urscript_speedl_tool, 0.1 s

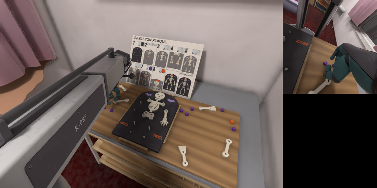R -180 556 575, 4 100 -1, -74 2 -67, 6, tips 18 30 104, 18 66 105, 6 36 86, -9 31 78, -18 32 70. Base. Camera 1382, -4 66 75, 100 6 0

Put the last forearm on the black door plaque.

speedl(in_tool([-0.247, 0.120, -0.005, 0.02, -0.02, -1.06]), a=5)
rq_move(239)
set_thumb([0.000, 0.000, 0.000])
set_index([0.000, 0.000, 0.000])
set_middle([0.000, 0.000, 0.000])
set_ring([0.000, 0.000, 0.000])
set_little([0.000, 0.000, 0.000])
set_base([0.000, 0.000, 0.00])
